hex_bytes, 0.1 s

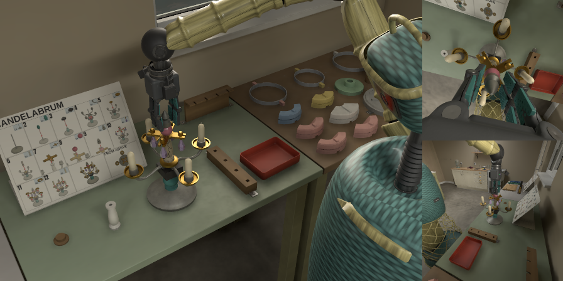R -140 770 1108, 1 100 0, 84 -1 54, 40. Camera 1062, -1 61 79, 100 1 0

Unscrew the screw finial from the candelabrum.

8078087F4801802AA5A42
